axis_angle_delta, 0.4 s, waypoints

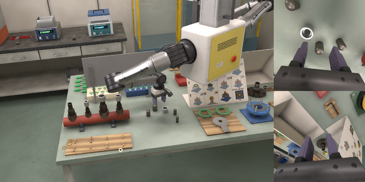R 299 -420 338, 0 0 -100, 52 -85 0, 34. L 296 117 96, 0 0 -100, 15 99 0, 55. Base. Camera -836 1116 1045, 70 -51 -50, -61 -79 -6

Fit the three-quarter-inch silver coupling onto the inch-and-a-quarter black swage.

right position: 0.0 0.0 0.0; rotation: 0.21 -0.17 0.96 0.6
left position: -1.7 -3.6 -3.0; rotation: -0.96 -0.07 0.26 0.2
base: -0.1 0.0 0.0
